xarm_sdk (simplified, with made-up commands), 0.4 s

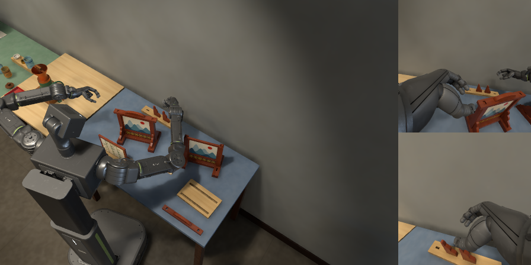R 688 -171 1020, 19 74 -64, 97 -25 -1, 31, tips 12 17 104, 20 61 105, 5 61 105, -8 34 56, -18 32 50. L 483 151 1141, 4 -77 -64, -99 -9 4, 29, tips 13 -19 104, 20 -60 105, 5 -60 105, -8 -34 55, -18 -33 50. Base. Camera -502 -740 2523, 57 17 -81, 33 -94 4
right.set_servo_cartesian([688.2, -171.4, 1020.3, -179.5, -50.0, 75.2])
right.set_gripper_position(328)
right.move_thumb(12.4, 17.3, 103.9)
right.move_index(19.7, 61.1, 105.2)
right.move_middle(5.3, 60.8, 104.7)
right.move_ring(-8.2, 33.7, 55.5)
right.move_little(-18.0, 32.5, 50.1)
left.set_servo_cartesian([482.9, 150.7, 1140.9, 176.1, -50.1, -81.6])
left.set_gripper_position(304)
left.move_thumb(13.0, -18.6, 104.1)
left.move_index(20.1, -60.0, 105.3)
left.move_middle(4.7, -60.1, 104.7)
left.move_ring(-8.3, -34.0, 55.2)
left.move_little(-18.0, -32.9, 50.1)
base.move(0.0, 0.0, 0.0)

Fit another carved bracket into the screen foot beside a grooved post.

right.set_servo_cartesian([699.8, -170.2, 936.0, -179.8, -49.8, 75.1])
right.set_gripper_position(326)
right.move_thumb(12.6, 17.3, 103.9)
right.move_index(19.7, 60.5, 105.2)
right.move_little(-17.8, 32.5, 50.2)
left.set_servo_cartesian([482.6, 150.7, 1141.1, 176.2, -50.1, -81.6])
left.set_gripper_position(307)
left.move_thumb(13.0, -18.7, 104.1)
left.move_ring(-8.3, -34.0, 54.5)
left.move_little(-17.9, -33.0, 50.4)
base.move(0.0, -0.1, 0.0)
